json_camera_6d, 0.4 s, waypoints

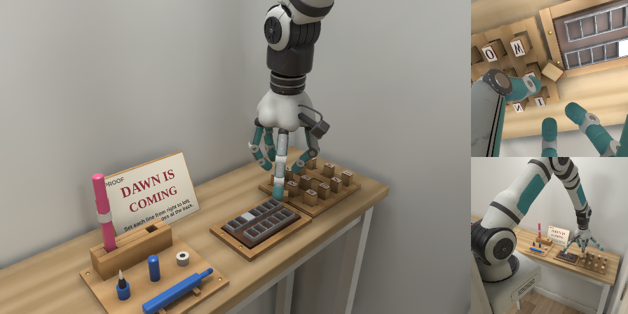R 89 10 714, 0 85 53, -89 -24 39, 39, tips 0 -28 147, 111 -36 130, 15 21 147, -17 23 147, -112 -36 129. Base. Camera 420, 1 -89 -45
{"arm": {"position": [0.089, 0.010, 0.714], "rotation": [-0.461, 0.476, -0.749, -0.887, -0.243, 0.392], "gripper": 0.039, "thumb": [0.000, -0.028, 0.147], "index": [0.111, -0.036, 0.130], "middle": [0.015, 0.021, 0.147], "ring": [-0.017, 0.023, 0.147], "little": [-0.112, -0.036, 0.129]}, "base": [0.000, 0.000, 0.000]}

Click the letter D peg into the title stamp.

{"arm": {"position": [0.091, 0.041, 0.725], "rotation": [-0.446, 0.512, -0.734, -0.895, -0.247, 0.371], "gripper": 0.039, "thumb": [0.000, -0.028, 0.147], "index": [0.112, -0.036, 0.129], "middle": [0.015, 0.021, 0.147], "ring": [-0.017, 0.023, 0.147], "little": [-0.111, -0.036, 0.130]}, "base": [0.000, 0.000, 0.000]}
